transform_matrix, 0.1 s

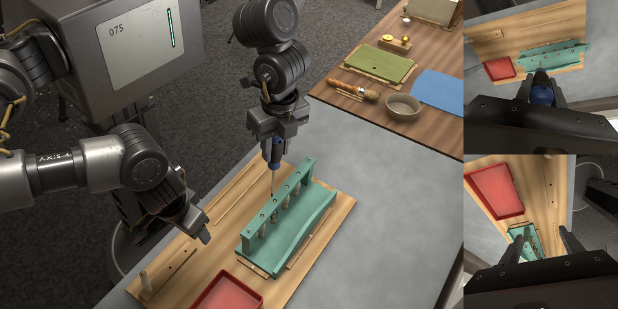R 467 -180 201, -4 26 -96, -99 -13 1, 71. L 514 22 312, 1 0 -100, 30 95 1, 32. Base. Camera 860 -433 925, -49 47 -74, 71 71 -2
right matrix: 0.122 -0.992 -0.041 0.467 -0.957 -0.129 0.261 -0.180 -0.265 0.007 -0.964 0.201; gripper: 0.071
left matrix: -0.953 0.304 0.006 0.514 0.304 0.953 0.004 0.022 -0.005 0.006 -1.000 0.312; gripper: 0.032
base: 0.000 0.000 0.000

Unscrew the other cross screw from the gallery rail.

right matrix: 0.126 -0.992 -0.027 0.480 -0.972 -0.128 0.196 -0.137 -0.198 0.001 -0.980 0.195; gripper: 0.050
left matrix: -0.953 0.304 0.000 0.507 0.304 0.953 0.006 0.081 0.001 0.006 -1.000 0.314; gripper: 0.000
